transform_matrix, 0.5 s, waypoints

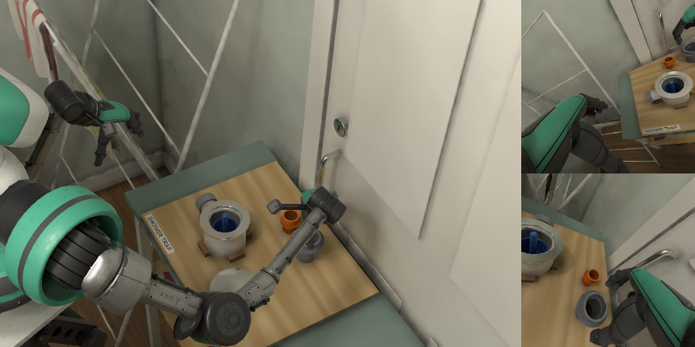R 561 -314 131, 0 0 -100, 76 65 0, 78, tips 15 0 124, 24 93 125, 6 93 125, -10 40 66, -22 39 59. L 360 57 291, 0 0 -100, -100 0 0, 96, tips 15 12 123, 21 -106 124, 4 -106 125, -13 -107 122, -28 -104 102. Base. Camera -467 -970 1621, 53 41 -74, 64 -77 3
right matrix: -0.654 0.757 0.003 0.561 0.757 0.654 -0.003 -0.314 -0.004 0.000 -1.000 0.131; gripper: 0.078; thumb: 0.015 0.000 0.124; index: 0.024 0.093 0.125; middle: 0.006 0.093 0.125; ring: -0.010 0.040 0.066; little: -0.022 0.039 0.059
left matrix: 0.001 -1.000 -0.001 0.360 -1.000 -0.001 0.001 0.057 -0.001 0.001 -1.000 0.291; gripper: 0.096; thumb: 0.015 0.012 0.123; index: 0.021 -0.106 0.124; middle: 0.004 -0.106 0.125; ring: -0.013 -0.107 0.122; little: -0.028 -0.104 0.102
base: 0.000 0.000 0.000

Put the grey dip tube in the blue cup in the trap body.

right matrix: -0.653 0.758 0.003 0.567 0.758 0.653 -0.003 -0.312 -0.004 0.000 -1.000 0.089; little: -0.021 0.039 0.059
left matrix: 0.001 -1.000 -0.001 0.360 -1.000 -0.001 0.000 0.057 0.000 0.001 -1.000 0.291
